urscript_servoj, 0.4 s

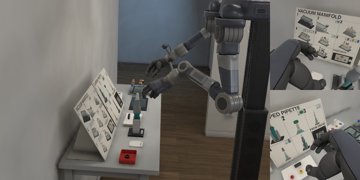R joints 98 81 -131 114 -3 -34 139, 422 -371 301, 46 37 -81, 63 -78 0, 37, tips 15 21 124, 24 72 125, 6 73 125, -10 40 66, -22 39 60. L joints -77 -8 26 110 146 69 -78, 408 -9 283, 34 -50 -80, -82 -57 0, 57, tips 15 -11 124, 24 -83 125, 6 -83 126, -10 -41 65, -21 -39 59. Torso joints 805. Base. Camera 365 1765 831, 7 -96 -28, -100 -8 3
servoj([1.7071, 1.4070, -2.2884, 1.9913, -0.0527, -0.5989, 2.4343]) # right
rq_move(158) # right
set_thumb([0.015, 0.021, 0.124]) # right
set_index([0.024, 0.072, 0.125]) # right
set_middle([0.006, 0.073, 0.125]) # right
set_ring([-0.010, 0.040, 0.066]) # right
set_little([-0.022, 0.039, 0.060]) # right
servoj([-1.3378, -0.1386, 0.4578, 1.9264, 2.5481, 1.1981, -1.3676]) # left
rq_move(105) # left
set_thumb([0.015, -0.011, 0.124]) # left
set_index([0.024, -0.083, 0.125]) # left
set_middle([0.006, -0.083, 0.126]) # left
set_ring([-0.010, -0.041, 0.065]) # left
set_little([-0.021, -0.039, 0.059]) # left
set_torso([0.805])
set_base([0.000, 0.000, 0.0000])

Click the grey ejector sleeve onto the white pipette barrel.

servoj([1.7064, 1.4049, -2.2890, 1.9872, -0.0538, -0.5970, 2.4344]) # right
set_middle([0.006, 0.072, 0.125]) # right
set_little([-0.021, 0.039, 0.060]) # right
servoj([-1.3909, -0.2492, 0.4847, 2.0311, 2.5707, 1.2641, -1.3156]) # left
rq_move(106) # left
set_thumb([0.015, -0.012, 0.124]) # left
set_middle([0.006, -0.083, 0.125]) # left
set_ring([-0.010, -0.040, 0.066]) # left
set_base([0.000, 0.000, -0.0005])
